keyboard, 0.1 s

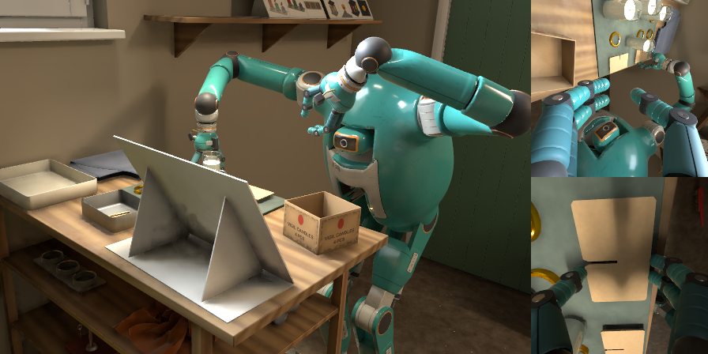R -173 518 1536, 0 100 0, 63 0 78, 77, tips 0 -50 146, 12 44 147, -12 44 147. L 117 243 1149, -43 70 57, -55 -71 45, 26, tips 0 23 145, 12 -21 147, -12 -21 147. Base. Camera 546, 1 32 95, 100 -4 0

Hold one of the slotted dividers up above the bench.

R> r5 x15
